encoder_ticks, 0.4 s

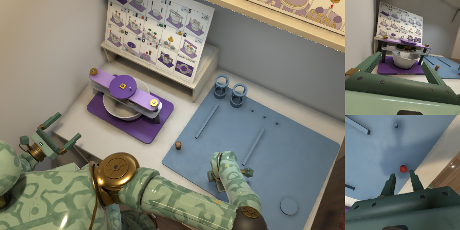R joints 80 135 -124 124 -123 55 74, 51 -532 881, 0 0 -100, -99 12 0, 38. L joints -4 3 -26 111 88 -42 116, 390 -64 979, 48 -88 4, -88 -48 -1, 110. Torso joints 375. Base. Camera -190 -333 2025, 43 -9 -90, -29 -96 -4
2963,3587,633,3456,649,2677,2894,38,2008,2079,1754,3306,3050,1566,3373,110,375,0,0,2048

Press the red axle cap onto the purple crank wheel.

2950,3580,627,3448,655,2654,2902,38,2008,2079,1754,3304,3052,1566,3370,110,376,0,0,2048
